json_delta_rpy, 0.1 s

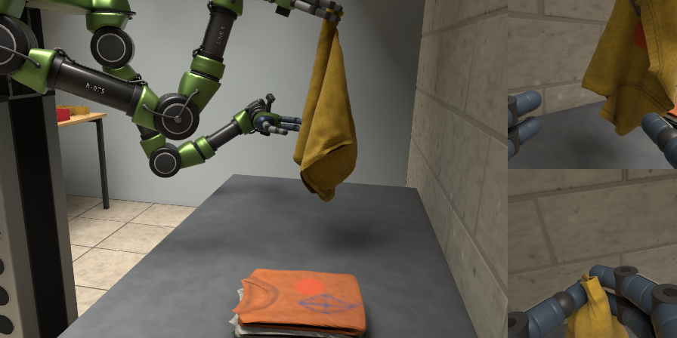R 738 40 1360, 92 -16 -35, -18 -98 0, 0, tips 0 -7 143, 12 6 145, -12 7 145. L 638 211 1060, 82 -57 -9, -57 -82 0, 80, tips 0 49 145, 12 -48 146, -12 -48 146. Base. Camera 771 -998 1268, -20 95 -26, 98 21 1

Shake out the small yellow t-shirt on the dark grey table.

{"left": {"position": {"x": -0.8, "y": -2.4, "z": -0.7}, "rotation": {"roll": -0.1, "pitch": 0.1, "yaw": 0.2}}}
